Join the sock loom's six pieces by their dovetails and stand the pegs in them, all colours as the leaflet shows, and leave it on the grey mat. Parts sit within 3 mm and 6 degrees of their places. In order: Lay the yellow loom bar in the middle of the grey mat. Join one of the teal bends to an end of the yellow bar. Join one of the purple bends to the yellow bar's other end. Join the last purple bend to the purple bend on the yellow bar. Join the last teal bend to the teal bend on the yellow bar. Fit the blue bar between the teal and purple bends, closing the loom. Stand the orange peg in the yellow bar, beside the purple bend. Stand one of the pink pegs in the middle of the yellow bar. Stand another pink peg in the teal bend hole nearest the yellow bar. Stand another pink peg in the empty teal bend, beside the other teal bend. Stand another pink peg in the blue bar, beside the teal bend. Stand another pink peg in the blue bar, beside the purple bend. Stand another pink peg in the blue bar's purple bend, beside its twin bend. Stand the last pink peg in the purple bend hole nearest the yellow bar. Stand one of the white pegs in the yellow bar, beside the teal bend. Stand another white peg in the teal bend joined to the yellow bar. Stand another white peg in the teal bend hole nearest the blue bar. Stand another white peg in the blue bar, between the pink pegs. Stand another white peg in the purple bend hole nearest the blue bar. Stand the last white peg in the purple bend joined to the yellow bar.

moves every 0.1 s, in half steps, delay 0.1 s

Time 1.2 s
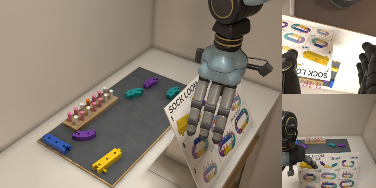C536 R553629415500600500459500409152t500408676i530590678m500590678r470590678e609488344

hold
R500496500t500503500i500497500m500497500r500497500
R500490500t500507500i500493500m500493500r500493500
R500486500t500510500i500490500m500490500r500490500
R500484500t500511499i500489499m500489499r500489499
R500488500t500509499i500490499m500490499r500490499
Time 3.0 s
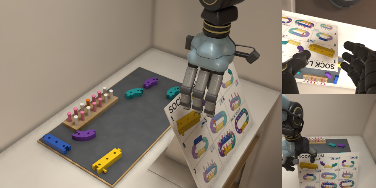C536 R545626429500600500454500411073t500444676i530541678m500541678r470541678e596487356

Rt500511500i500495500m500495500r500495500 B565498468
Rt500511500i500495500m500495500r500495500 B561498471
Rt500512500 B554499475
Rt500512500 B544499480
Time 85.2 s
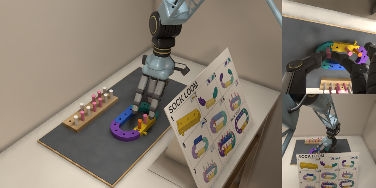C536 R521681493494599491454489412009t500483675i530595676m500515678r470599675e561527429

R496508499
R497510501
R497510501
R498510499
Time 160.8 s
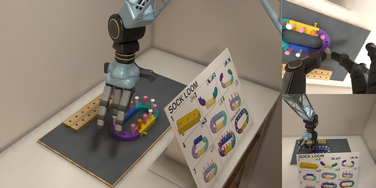C536 R493675464495599488466488407009t500482675i530596676m500514677r470595676e548521414

R500528500
R500510500500500500500
hold
hold
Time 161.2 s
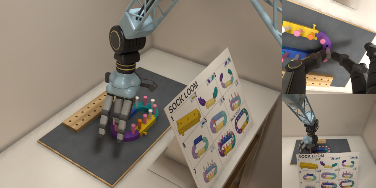C536 R494680464495599488466487407009t500482675i530595676m500514677r470595676e547524416

hold
R503502499504500501500
R508506497506500502500
R508506497
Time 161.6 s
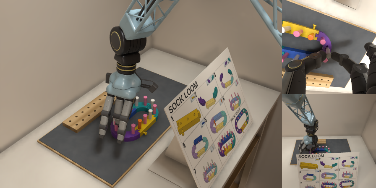C536 R494681464495599490466489407009t500482675i530595676m500514677r470595676e547523416

R503506499
R497506501
R496508500
R497510501
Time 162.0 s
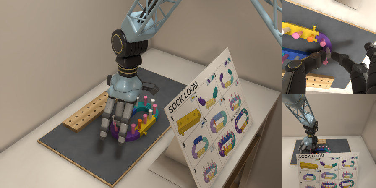C536 R494682464494599490466489407009t500482675i530595676m500514677r470595676e547524416

R497512501
hold
hold
hold
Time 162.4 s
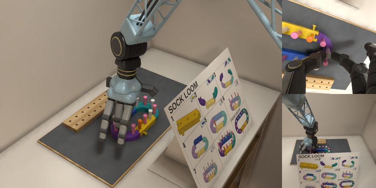C536 R494684464494599490466489407009t500482675i530595676m500514677r470595676e546525417

R501500498
hold
R500504500
R502510501
R502514501t500505498m500493497
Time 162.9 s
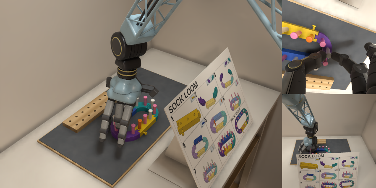C536 R494684464494599490466489407009t500482675i530595676m500514677r470595676e546525417

R500510500t500500499m500499500e489504496
R500504500t500499500m500501500e490502494
Rt500499500e495500496
Rt500499500m500501500
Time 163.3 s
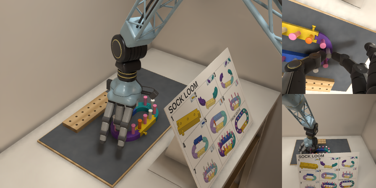C536 R494686464494599490466489407012t500481675i530595676m500516678r470595676e545526417

Rt500499500
R500498500t500497500m500502500
R500494500
R500478500503500499500t500497500m500503500
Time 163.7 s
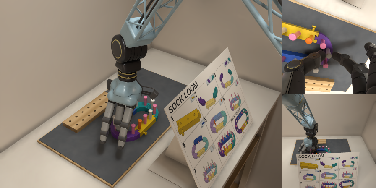C536 R494686464494599490466489407015t500479675i530595676m500517678r470595676e545526416

R498456499t500494500i500514492m500507500r500515492
R494432500505500498500t500491500i500519489m500510500r500517491
R490416503506500496500t500488500i500519488m500513500r500521487
R485412505509500493500t500488501i500517488m500512501r500516489
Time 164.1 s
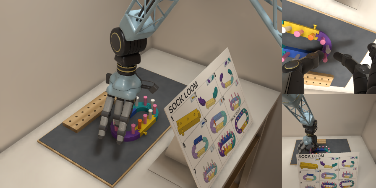C536 R493676464495600493466492406029t500472675i530609669m500525678r470608669e547518410

R485422505511500494500i500512491r500513490
R487444506509500495500i500508493m500505500r500508493
R492466503506500496500t500498500i500504497
R495486502i500502498r500502498
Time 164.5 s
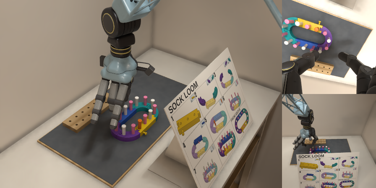C536 R491662465499600499466499406049t500463676i530623659m500535678r470622659e546512402

R498496499r500505496
Rr500505496
hold
hold
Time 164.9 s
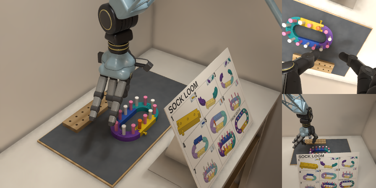C536 R491661466500600500466500406050t500463676i530624657m500536678r470625657e546512401

hold
hold
hold
hold
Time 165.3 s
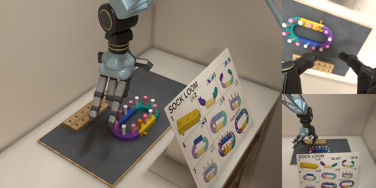C536 R491661466500600500466500406050t500463676i530624657m500536678r470624658e546512401

hold
hold
hold
hold
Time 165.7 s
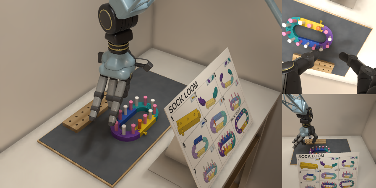C536 R491661466500600500466500406050t500463676i530624657m500536678r470624658e546512401

done
